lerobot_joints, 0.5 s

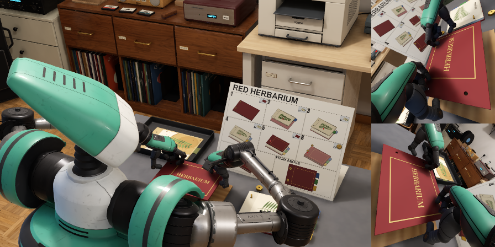R joints 74 46 -80 100 79 -45 -8, 522 -53 52, 3 7 -100, 52 85 8, 29, tips 16 16 107, 16 78 107, 6 44 75, -10 40 66, -22 39 60. L joints 81 58 -90 108 80 -38 -1, 506 119 51, 3 -8 -100, -63 77 -8, 29, tips 16 -17 107, 16 -78 107, 6 -44 74, -10 -40 66, -22 -39 59. Torso joints 236. Base. Camera -571 -680 1131, 69 46 -56, 52 -85 -7
{"right_j1.pos": 74.0, "right_j2.pos": 45.7, "right_j3.pos": -79.6, "right_j4.pos": 100.0, "right_j5.pos": 78.5, "right_j6.pos": -44.9, "right_j7.pos": -7.8, "right_grip.pos": 31, "right_thumb_x.pos": 15.5, "right_thumb_y.pos": 16.3, "right_thumb_z.pos": 106.9, "right_index_x.pos": 16.0, "right_index_y.pos": 77.7, "right_index_z.pos": 107.0, "right_middle_x.pos": 6.2, "right_middle_y.pos": 43.7, "right_middle_z.pos": 74.5, "right_ring_x.pos": -9.6, "right_ring_y.pos": 40.4, "right_ring_z.pos": 66.2, "right_little_x.pos": -21.5, "right_little_y.pos": 39.1, "right_little_z.pos": 59.7, "left_j1.pos": 81.4, "left_j2.pos": 58.3, "left_j3.pos": -90.2, "left_j4.pos": 107.5, "left_j5.pos": 80.0, "left_j6.pos": -37.7, "left_j7.pos": -1.4, "left_grip.pos": 30, "left_thumb_x.pos": 15.5, "left_thumb_y.pos": -16.6, "left_thumb_z.pos": 106.7, "left_index_x.pos": 16.0, "left_index_y.pos": -77.7, "left_index_z.pos": 107.0, "left_middle_x.pos": 6.1, "left_middle_y.pos": -43.6, "left_middle_z.pos": 74.0, "left_ring_x.pos": -9.7, "left_ring_y.pos": -40.3, "left_ring_z.pos": 65.8, "left_little_x.pos": -21.7, "left_little_y.pos": -39.4, "left_little_z.pos": 59.3, "t1.pos": 236.3, "forward.pos": 0.0, "left.pos": 0.0, "turn_left.pos": 0.0}

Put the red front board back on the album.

{"right_j1.pos": 71.1, "right_j2.pos": 59.1, "right_j3.pos": -74.5, "right_j4.pos": 96.7, "right_j5.pos": 97.3, "right_j6.pos": -47.3, "right_j7.pos": -32.1, "right_grip.pos": 15, "right_thumb_x.pos": 20.8, "right_thumb_y.pos": 18.5, "right_thumb_z.pos": 103.9, "right_index_x.pos": 16.0, "right_index_y.pos": 77.8, "right_index_z.pos": 108.0, "right_middle_x.pos": 6.2, "right_middle_y.pos": 43.7, "right_middle_z.pos": 74.6, "right_ring_x.pos": -9.6, "right_ring_y.pos": 40.4, "right_ring_z.pos": 66.3, "right_little_x.pos": -21.4, "right_little_y.pos": 39.1, "right_little_z.pos": 59.9, "left_j1.pos": 82.9, "left_j2.pos": 36.5, "left_j3.pos": -91.4, "left_j4.pos": 101.1, "left_j5.pos": 62.1, "left_j6.pos": -42.0, "left_j7.pos": 23.8, "left_grip.pos": 26, "left_thumb_x.pos": 20.6, "left_thumb_y.pos": -18.6, "left_thumb_z.pos": 103.0, "left_index_x.pos": 16.1, "left_index_y.pos": -77.3, "left_index_z.pos": 107.2, "left_middle_x.pos": 6.1, "left_middle_y.pos": -43.6, "left_middle_z.pos": 74.1, "left_ring_x.pos": -9.7, "left_ring_y.pos": -40.3, "left_ring_z.pos": 65.9, "left_little_x.pos": -21.5, "left_little_y.pos": -39.4, "left_little_z.pos": 59.5, "t1.pos": 235.6, "forward.pos": 0.0, "left.pos": 0.0, "turn_left.pos": 0.0}
